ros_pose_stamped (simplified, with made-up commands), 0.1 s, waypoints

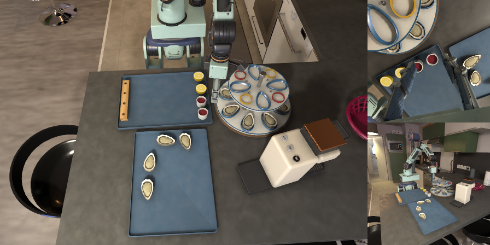R 525 159 181, 1 1 -100, 98 -21 0, 61. Base. Camera 1168 11 973, -54 2 -84, 5 100 -1
pose: {position: {x: 0.5251, y: 0.1590, z: 0.1810}, orientation: {x: -0.777, y: -0.629, z: -0.004, w: 0.001}}
gripper: {position: 0.0605}
base: {forward: 0.0000, left: 0.0000, turn_left: 0.000}

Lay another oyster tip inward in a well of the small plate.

pose: {position: {x: 0.5513, y: 0.1007, z: 0.1560}, orientation: {x: -0.773, y: -0.635, z: -0.003, w: -0.004}}
